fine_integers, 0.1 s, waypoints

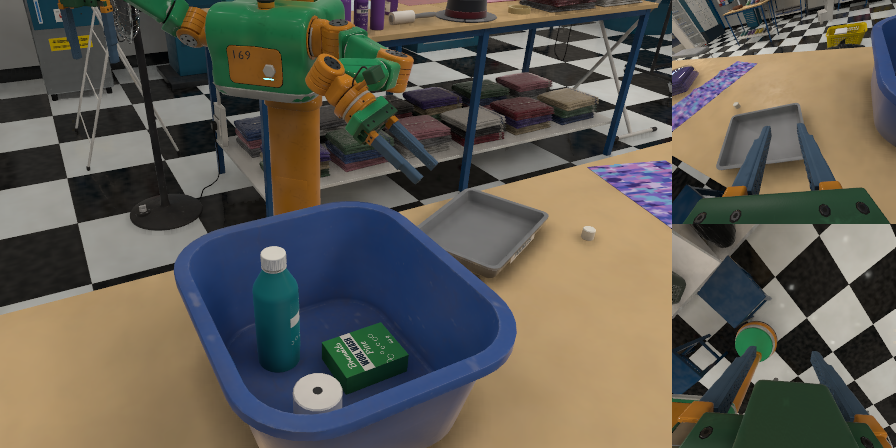R 346 -252 238, 0 0 -100, 0 -100 0, 80. L 459 452 144, 22 81 -54, 93 -35 -15, 37. Camera 1315 581 553, -81 -26 -52, -31 95 1
34649,-25182,23843,-31415,1,22,8000,45926,45191,14359,-19412,-12319,-9226,3707

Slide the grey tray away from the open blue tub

34627,-25170,23839,-31416,10,12,8000,48561,47370,7989,-19472,-12310,-9232,2587
